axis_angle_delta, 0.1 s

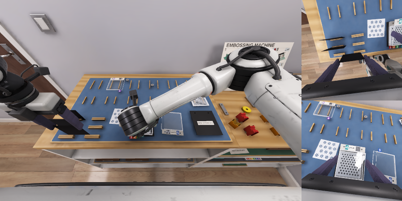R 400 45 906, 50 0 -87, 0 -100 0, 111. L 323 333 991, 0 0 -100, 0 -100 0, 99. Base. Head 0 50. Camera 147 0 1356, 64 0 -77, 0 -100 0

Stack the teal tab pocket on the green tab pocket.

right position: -0.1 0.0 -1.0; rotation: 0.33 0.37 -0.87 0.1; gripper: 10.7
left position: 0.0 0.0 -0.1; gripper: 9.4
base: 0.0 0.0 0.0
head: 0.1 -0.1
